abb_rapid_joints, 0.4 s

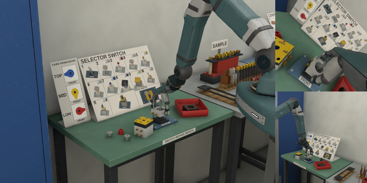R joints 60 48 119 -23 0, 326 -432 64, 0 1 -100, 49 -87 -1, 53, tips 16 12 124, 24 80 126, 6 80 125. Torso joints 778. Base. Camera 698 1120 757, -16 -92 -36, -99 17 0
MoveAbsJ [60.1,48.1,118.7,-23.4,0.4], vmax, fine, tool0;
g_MoveTo 53.1;
Set_thumb [16.0,11.8,124.4];
Set_index [23.8,79.9,125.5];
Set_middle [6.4,79.9,125.3];
Set_torso [777.5];
Set_base [0.0,0.0,0.0];

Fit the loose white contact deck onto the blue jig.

MoveAbsJ [60.1,52.1,116.9,-25.6,0.4], vmax, fine, tool0;
g_MoveTo 38.4;
Set_thumb [15.7,27.4,122.5];
Set_index [23.6,72.7,124.2];
Set_middle [6.2,71.8,123.1];
